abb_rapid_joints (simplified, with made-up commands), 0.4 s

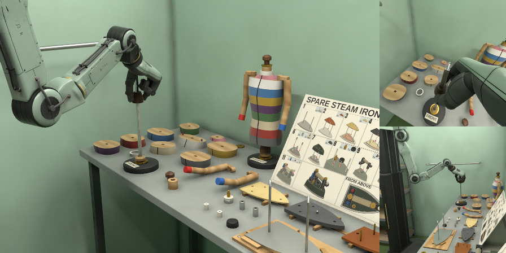R joints -29 7 113 9 -79 26, 519 325 255, -12 38 -92, 97 22 -3, 19, tips 21 30 149, 20 81 150, 8 54 76, -13 52 68. Torso joints 760. Base. Camera -5 -1203 598, 41 87 -27, 90 -43 -2
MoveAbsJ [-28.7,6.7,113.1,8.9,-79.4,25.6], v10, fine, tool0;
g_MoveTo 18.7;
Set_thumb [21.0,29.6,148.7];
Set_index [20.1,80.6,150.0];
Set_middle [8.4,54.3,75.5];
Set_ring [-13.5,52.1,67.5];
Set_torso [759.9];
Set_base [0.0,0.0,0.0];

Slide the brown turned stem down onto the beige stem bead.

MoveAbsJ [-28.9,2.8,100.5,9.5,-62.8,23.2], v300, fine, tool0;
g_MoveTo 3.9;
Set_thumb [22.5,43.2,145.8];
Set_index [21.3,68.5,147.0];
Set_middle [8.5,53.9,75.8];
